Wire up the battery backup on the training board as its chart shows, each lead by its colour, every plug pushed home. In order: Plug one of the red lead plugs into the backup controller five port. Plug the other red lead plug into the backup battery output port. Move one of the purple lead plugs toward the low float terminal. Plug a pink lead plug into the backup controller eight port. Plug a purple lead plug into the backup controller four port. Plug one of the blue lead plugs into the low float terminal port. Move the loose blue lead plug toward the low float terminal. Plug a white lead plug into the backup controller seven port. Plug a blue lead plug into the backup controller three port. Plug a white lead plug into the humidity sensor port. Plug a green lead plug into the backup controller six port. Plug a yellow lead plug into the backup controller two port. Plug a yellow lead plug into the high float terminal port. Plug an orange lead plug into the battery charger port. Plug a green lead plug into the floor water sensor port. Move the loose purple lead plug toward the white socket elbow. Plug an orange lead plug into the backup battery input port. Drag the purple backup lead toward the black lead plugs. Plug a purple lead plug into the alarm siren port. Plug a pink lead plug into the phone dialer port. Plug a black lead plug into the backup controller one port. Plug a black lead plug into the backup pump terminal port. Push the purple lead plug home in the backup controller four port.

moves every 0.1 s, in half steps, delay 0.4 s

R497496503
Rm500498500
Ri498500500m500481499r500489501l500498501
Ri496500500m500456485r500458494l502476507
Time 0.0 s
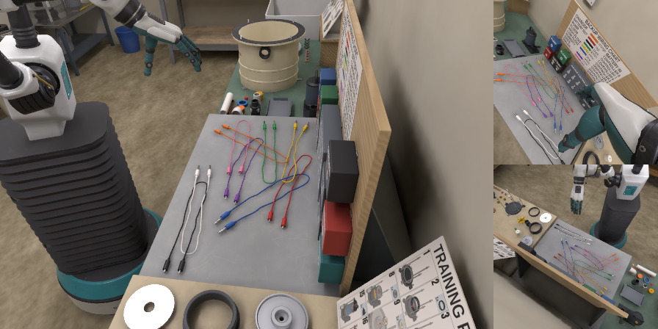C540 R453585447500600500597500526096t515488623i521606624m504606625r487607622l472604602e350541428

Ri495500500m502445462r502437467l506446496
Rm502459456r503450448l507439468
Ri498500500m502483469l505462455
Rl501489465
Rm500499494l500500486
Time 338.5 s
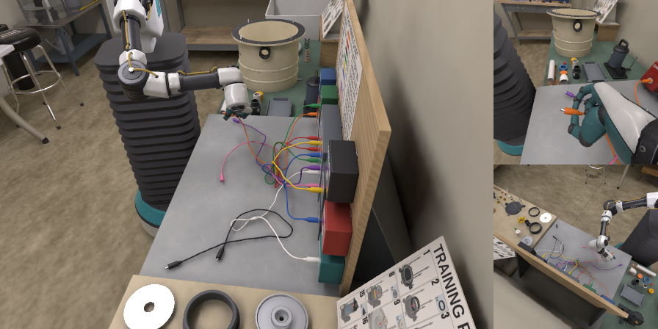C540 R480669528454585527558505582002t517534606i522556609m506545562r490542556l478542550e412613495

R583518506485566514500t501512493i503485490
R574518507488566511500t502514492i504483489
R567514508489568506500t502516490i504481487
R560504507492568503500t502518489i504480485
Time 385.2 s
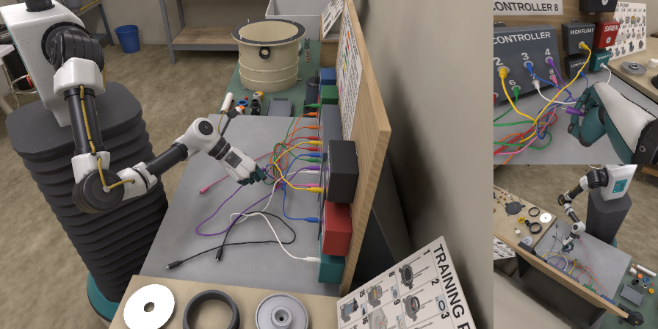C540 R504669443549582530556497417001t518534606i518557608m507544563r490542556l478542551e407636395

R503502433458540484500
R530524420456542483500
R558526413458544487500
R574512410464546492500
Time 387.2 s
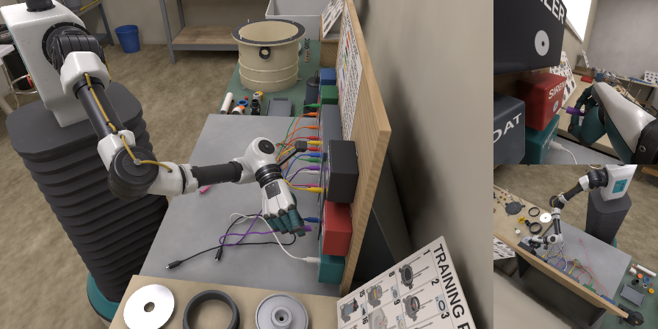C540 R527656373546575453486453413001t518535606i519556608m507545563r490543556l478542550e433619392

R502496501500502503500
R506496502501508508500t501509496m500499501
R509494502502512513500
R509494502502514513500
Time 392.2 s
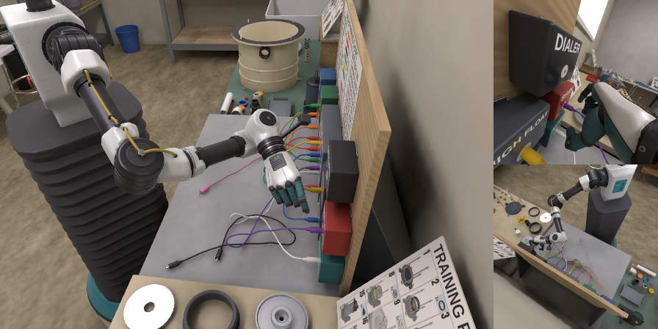C540 R529645389541584465503460408037t515511612i515582613m507544574r490540563l478539558e438612390

R515472628510452516500
R516474621507450517500
R516478618504446517500
R514480614501444514500
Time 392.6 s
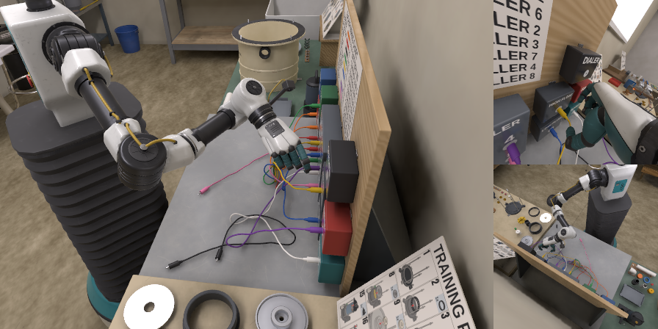C540 R530638415540591487535472411036t515511612i515582613m507544574r490540565l478539559e440614393

R514484608498440514500
R512488601498438514500
R510492589497436513500
R506494575495434509500
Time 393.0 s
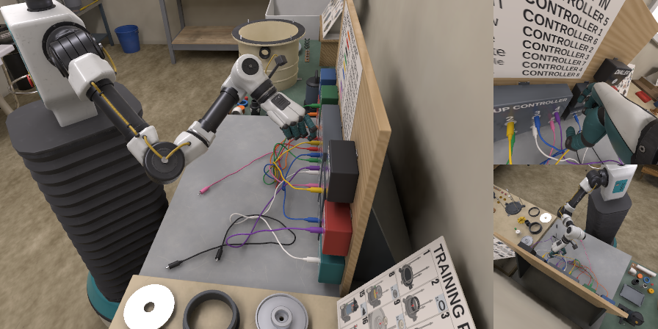C540 R533634441529595504567482428036t515511612i515582613m507544574r490540566l479539560e445632415

R502498558496432505500
R497502543497432503500
R493506526499434502500
R488508514500434500500
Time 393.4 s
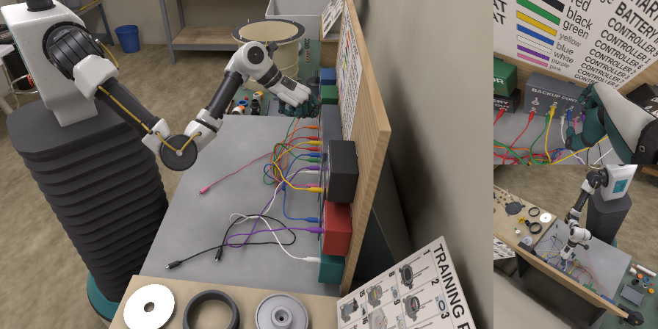C540 R535632462516598512592490463036t515511612i515582613m507544574r490540566l479539560e450635430

R483512501501438498500
R478514494504442498500
R475516489507446501500
R474516485509448502500
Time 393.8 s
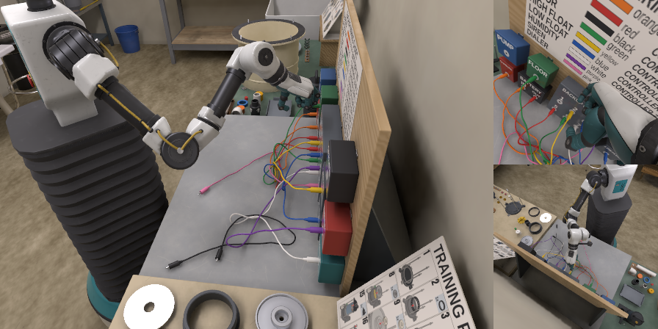C540 R535633472506599514599492510036t515511612i515582613m507544574r490540566l479539560e451631425

R472516481509452502500
R470518479509456502500
R467518479509458505500
R465520480508458507500
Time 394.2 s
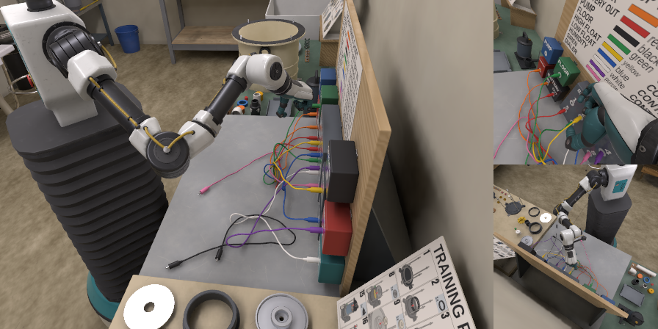C540 R531636472500598517587491549036t515511612i515582613m507544574r490540566l479539560e450619405

R460522478508456507500
R453528478508454509500
R442534475508448512500
R426542475508442515500
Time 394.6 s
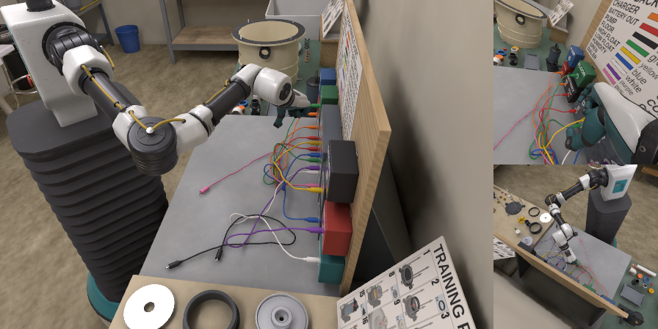C540 R525640468492597522567489574036t515511612i515582613m507544574r490540566l479539560e448601393

R408552475504438517500
R395560477501436520500
R385568482496436520500
R386572490491442519500
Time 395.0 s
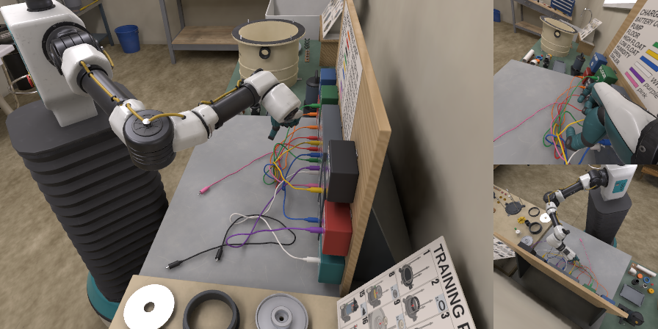C540 R516646463479595523540487591036t515511612i515582613m507544574r490540566l479539560e448598392

R386578496484448518500
R391580503481454515500
R401582506481466513500
R416582508484478510500
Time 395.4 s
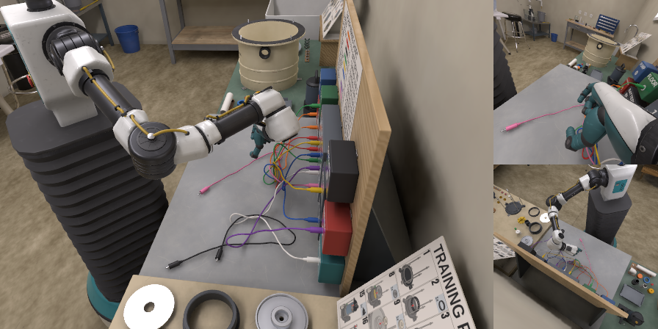C540 R493660458459591509495488599036t515511612i515582613m507544574r490540566l479539560e446612396

R442570505490490505500
R466552502496496502500
R486526498497500500500
hold
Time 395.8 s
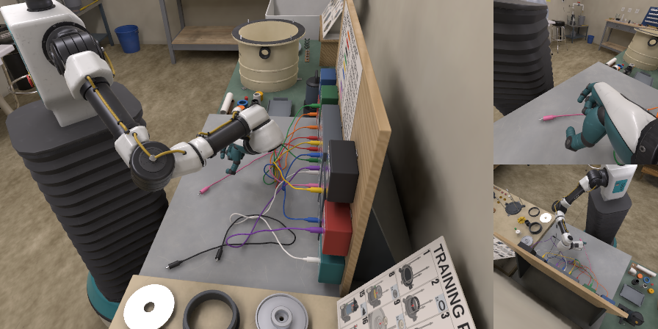C540 R474674457451586488470496595036t515511612i515582613m507544574r490540566l479539560e440625401

hold
hold
hold
hold
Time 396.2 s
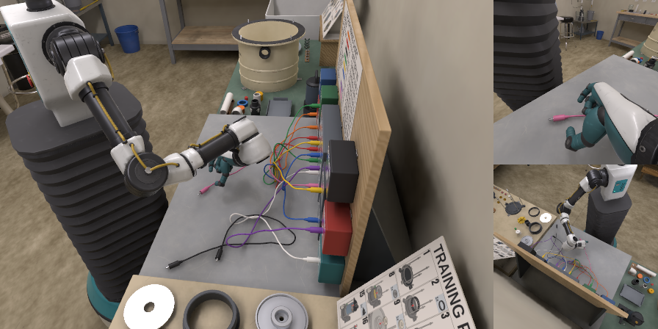C540 R466686457449584482465499594036t515511612i515582613m507544574r490540566l479539560e434633405

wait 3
R490500499t502511494i502488494
R483504495t502512494
R477508493t502510495
R480512493t500502498i500499498
R480514493t501506497i501494497m500500498r500500498l500500498
R481518494t501500500i500499500m500500501r500500501l500500499
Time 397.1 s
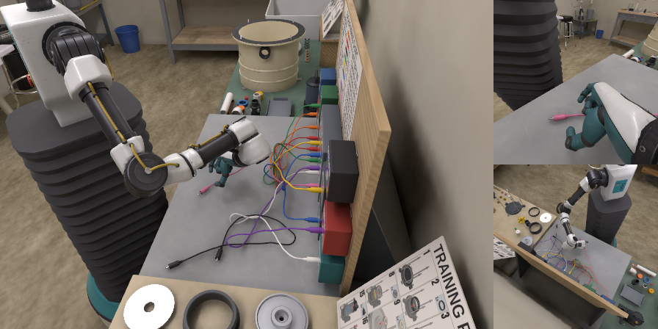C540 R465686457449584482466500594032t515514611i515579612m507544574r490540566l479539560e433633404

R480522496t500499501r500500501l500500501
R480524496t500506499i501494499m500500499r500500499l500500499
R487524497t500500501i500501501m499500500r499500500l500500501
R494526498t500499500r500500501
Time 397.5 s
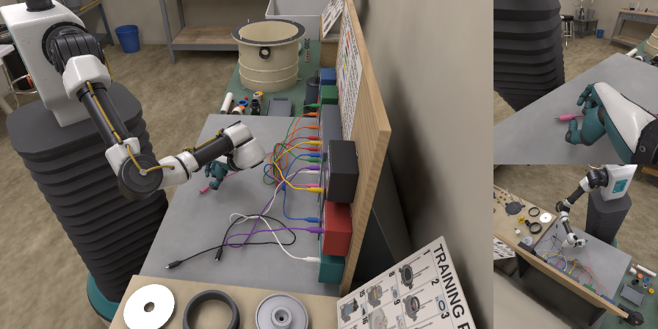C540 R461689455449584482466500594018t517524606i517570606m507544573r490540566l479539559e431632402

R499522502m500500501r500500501
R500516503
R499508502
hold
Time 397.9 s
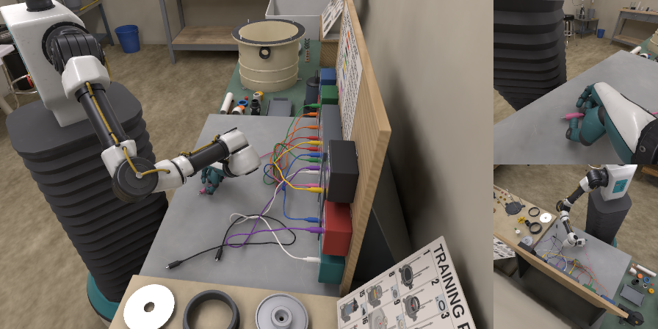C540 R458694454449584482466500594012t517528605i518565606m506544573r490540565l479539559e428634401

R499502502
Rt500500501
hold
R497496500
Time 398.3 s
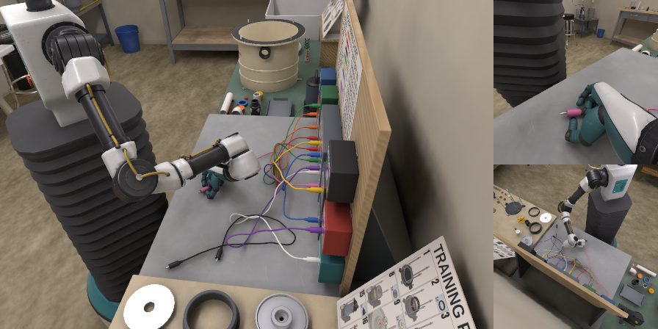C540 R458698454450585482466499594017t517524606i517569608m506544574r490540566l479539560e427636404

R497492500t499500501i499500500
R500492503
R503496503
R503502503
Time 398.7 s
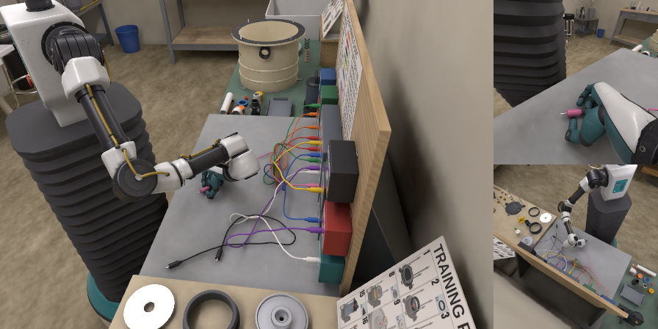C540 R458698454450585482466499594017t517524606i517569608m506544574r490540566l479539560e427636404

R500506503
R500506503
Rr500501501
Rt500501500
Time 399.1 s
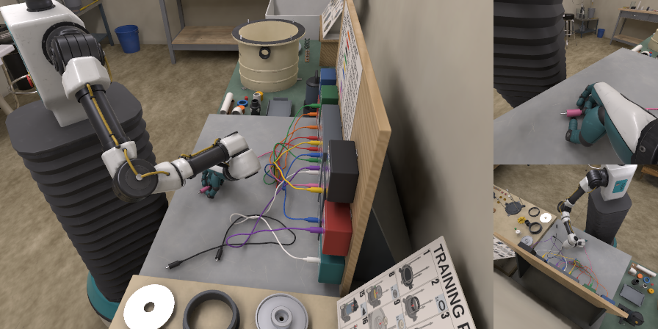C540 R458697454450584482466500594017t517524607i517569608m506544574r490540566l479539560e427636403

hold
R499504502499500502500t500505500i501495500
hold
Ri501495500
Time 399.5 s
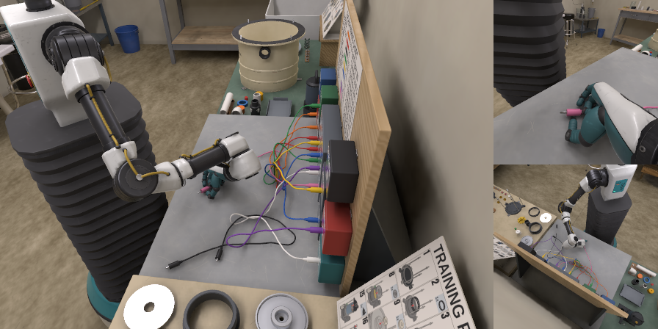C540 R458697454450585482466500594017t517524607i517569608m506544574r490540566l479539560e427637404

Ri500495500
Rt499502500i500495500
Rt499502500i500495500
Rt499503500i500495500
Rt499504500i500498500
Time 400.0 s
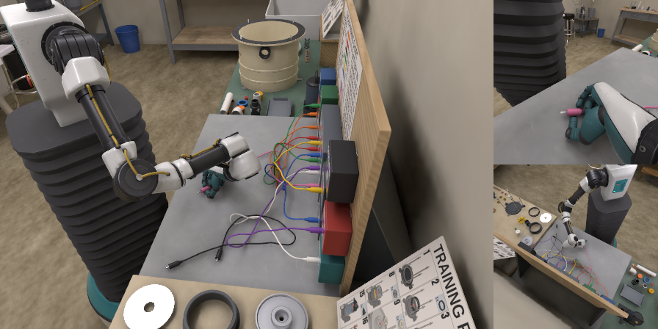C540 R458698454450585482465500594011t518528606i518565608m506544574r490540566l479539560e427637404

Rt500503499i501497499r501500500l500500499
Rt501511495i502489494m500500498r500500498l500500498
Rt502518490i504483489m500500497r500500497l501500497
Rt502520489i504481488m500500497r500500497
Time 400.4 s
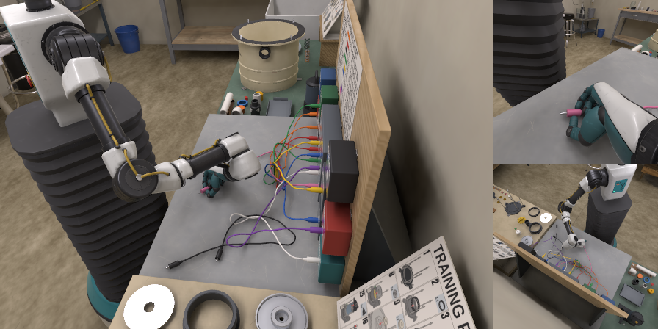C540 R458698454450585482466499594006t518530606i518560608m506543574r490540566l479539560e427637404

Rm500500497r500500497l501501497
Rt502519490m500500497r500500497
Rt502520489m500500497l500500498
Ri504482489m500500497r500500497l500500498
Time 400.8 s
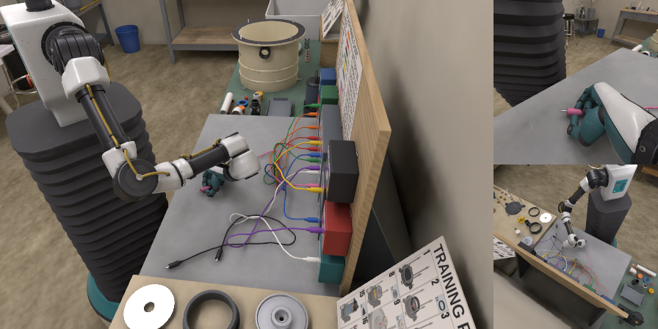C540 R458698454450585482465499594002t518533605i519557606m506543572r490540564l479539558e427637404

hold
R500496500m500500497r500501497l500501498
R500474500
R504444501498506499500
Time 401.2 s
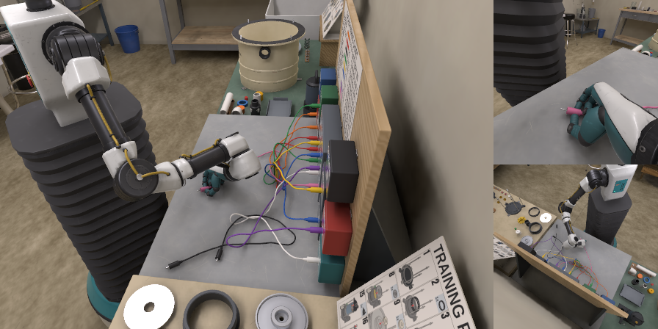C540 R458698454450585482465499594001t519534606i519557607m506544568r490540561l479540555e427637405

R520414502497518497500t500516491i503484491m500501498r500501498l500501498
R539402505494532498500t500512494i502488494
R568420507492546501500t501514492i503486492
R593448510490556499500t501516491i501484490m500501499r499501499
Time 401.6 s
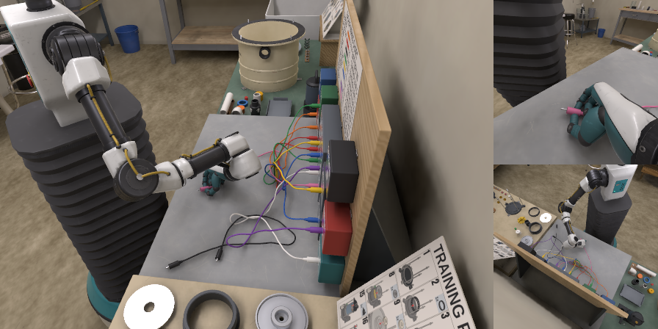C540 R458696454450584482465500594001t519534606i519557607m507544565r490541558l478541553e427636404

R610470508489562501500t503518489i500482488
R611478507489562501500t502520488i503480487
R605484507489558501500t502520488r500501500
R593486507489550501500
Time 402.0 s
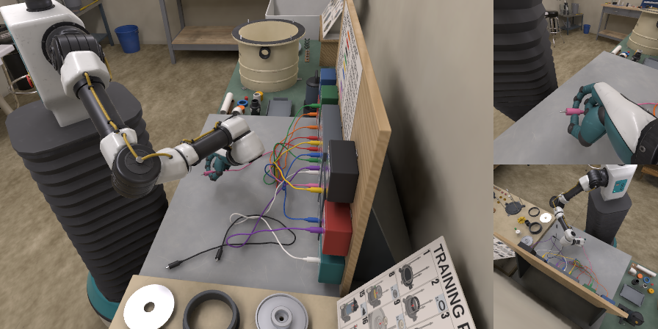C540 R466679455448585488484504599001t518534606i523557608m507545563r490542556l478542551e436617392

R570490505492538501500
R546492506494526500500
R523494504497514500500
Rt501516491i503484490
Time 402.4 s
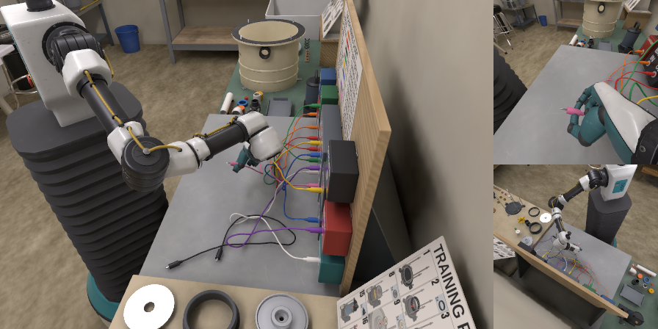C540 R488675457446584504526512596001t519534606i519557608m507545562r490543556l478542551e441616394

Rt501512494i502488493m500500499r500501499l500501499
R497498500t500509496i501490495
Ri501490494
Rm500500501
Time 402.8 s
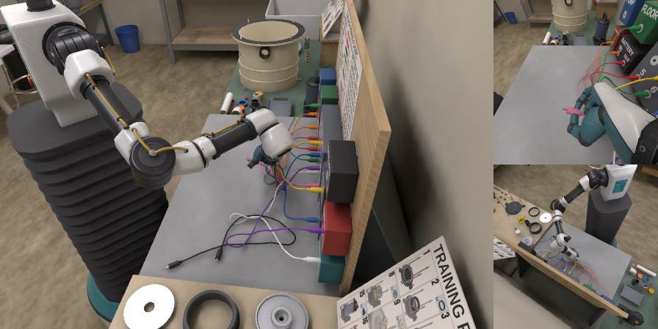C540 R499673458447584512545516588001t519534606i519557608m507545562r490543556l478542551e443618398

R499498502 B500501499
B504505494
B510514484
B518524472
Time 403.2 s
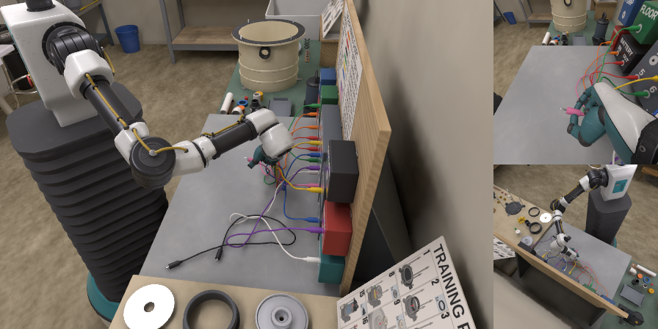C540 R499673458447584512545516588002t519534607i518557608m507545561r490544555l478543550e443618398

B525534461
B532542452
B536548445
B540552440
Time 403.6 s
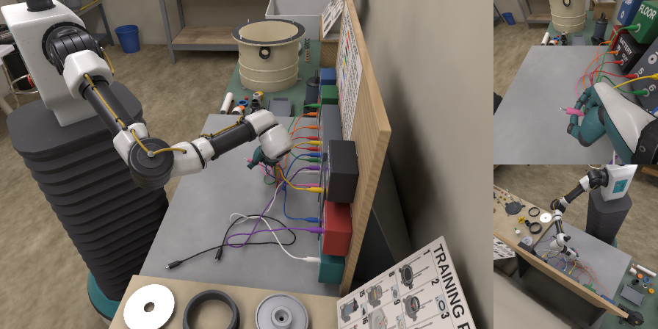C540 R499673457447584513546516587002t519533607i518557608m507545562r490544555l478543550e441619400

B542554436
B542554436
B541552438
B538549442
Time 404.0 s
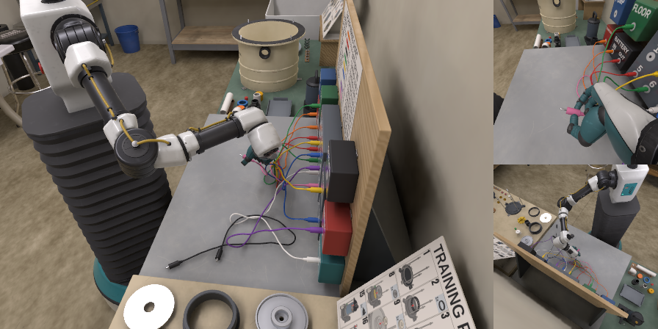C540 R495673462449584519557516580002t519533607i518557608m507545562r490544555l478543550e431619411

B532542451
B527536459
B520526469
B512516481
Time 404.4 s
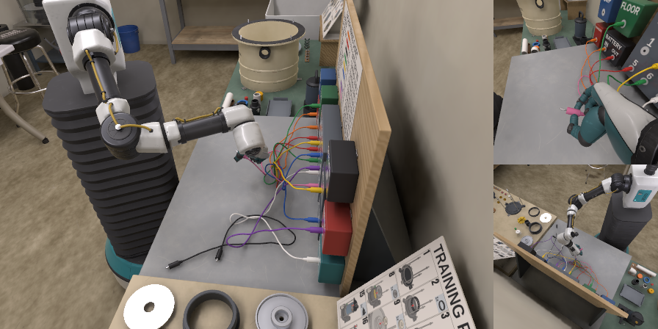C540 R490673468454584529572516567002t519533607i518557608m507545562r490544555l478543550e416619432

hold
hold
hold
hold
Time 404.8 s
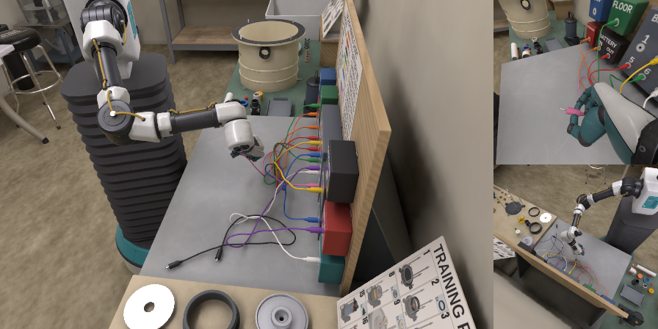C540 R489673471457584533579516560002t519533607i518557608m507545562r490544555l478543550e412619441

hold
hold
hold
hold
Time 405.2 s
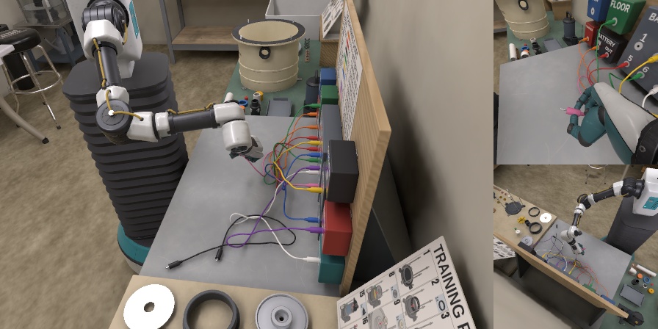C540 R488674470458584534579516559002t519533607i518557608m507545562r490544555l478543550e411618442

R511476488495512503500
R525454477488526505500
R544428456479540508500
R557416441477546511500
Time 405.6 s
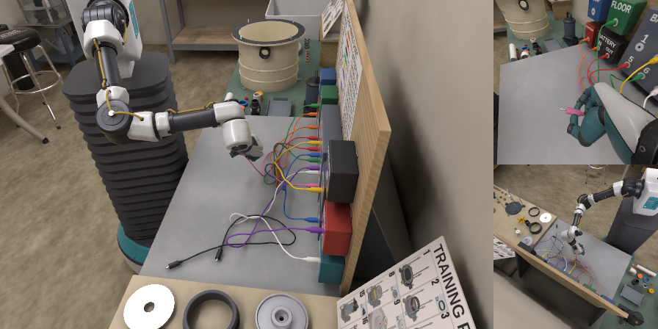C540 R488673471458584534579516559002t519533607i518557608m507545562r490544555l478543550e411619443

R566410428477552511500
R569418422481554510500t500512494i502489494r500499501l501499501
R568426413483558507500t501514493i503487493
R564434412487560502500t501516492i503485491
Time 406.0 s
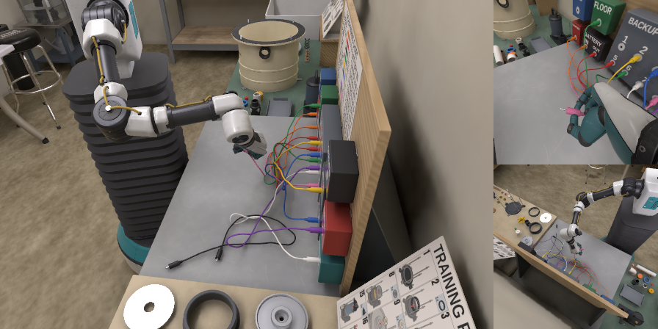C540 R493666466460585534587523544002t519533607i518557608m507545562r490544555l478543550e412613440

R558444410489562498500t501518490i504483489
R551452409490564494500t501519489i504481488
R543462415491564489500t502521487i505480486
R534466416490568484500
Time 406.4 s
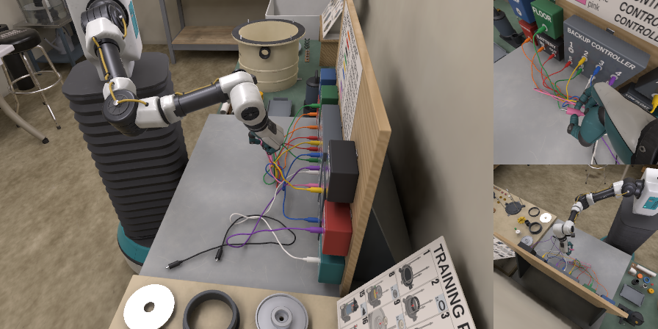C540 R508649450467587536594533505002t518534607i518557608m507545562r490543556l478542551e421611442

R525470420492566482500
R516472421492566479500
R509472426492564479500
R501470429490564478500
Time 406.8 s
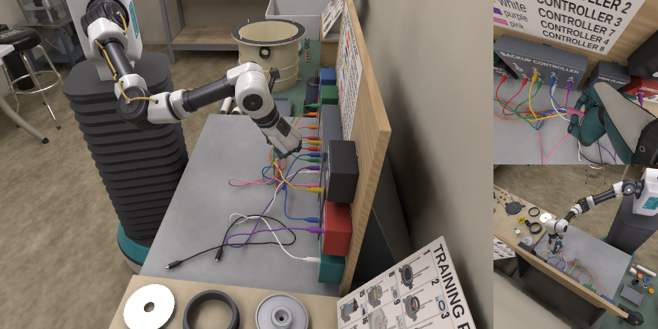C540 R520640431488591541588529461001t518534606i518556608m507545562r490543556l478542551e429610445

R496468435492562479500
R490468438492562479500t502519489i504481487
R488470441492564479500t501515492i503484490r500501499
R486472443493566481500t502518490i504482488
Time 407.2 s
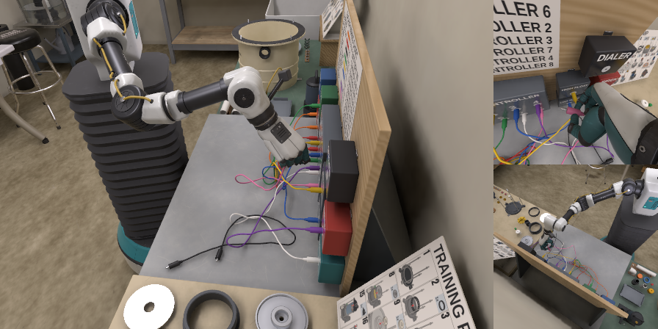C540 R525634415518592535563516424001t518534606i518557608m507545562r490543556l478542551e425608442

R494478447493564483500t502520488i504481486
R501486453495560488500i504480486
R518502473497540492500
R529512491
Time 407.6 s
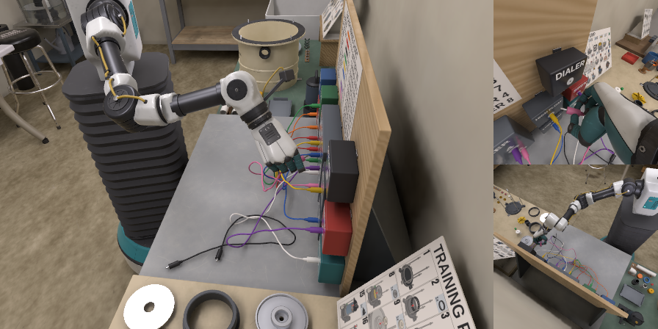C540 R525628400543589515526504403001t518534606i519557608m507545562r490543556l478542551e422607440

R523512501500504500500
R507502504500502500500t502519489i504482487
R497496503t501514493i503485491m500500499l500501499
Rt500510495i502489494
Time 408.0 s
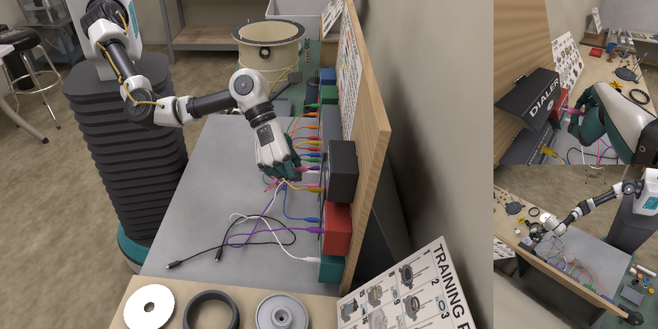C540 R526626389553584493487500401001t518534606i518556608m507545562r490544555l478542551e433613449

hold
Rt501510495
Rm500500501l500499501
R496494505
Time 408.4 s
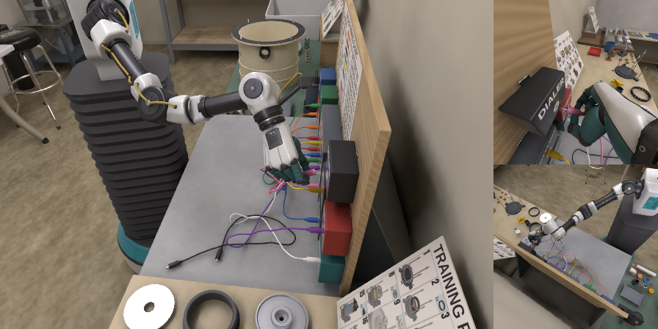C540 R530628389553584492485500401002t518534606i519557608m507545562r490544555l478542551e438614453

hold
hold
hold
R500498500501508508500
